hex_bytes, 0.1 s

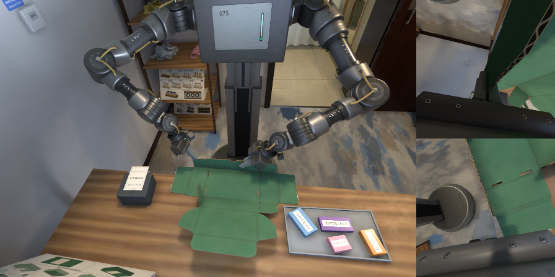R -138 757 623, 41 91 -12, -30 0 -96, 0. L 70 771 575, -66 74 11, -16 0 -99, 3. Base. Camera 817, -7 72 69, 99 10 0

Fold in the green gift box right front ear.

831892825800800800FFF800800800800800800FFF800800800
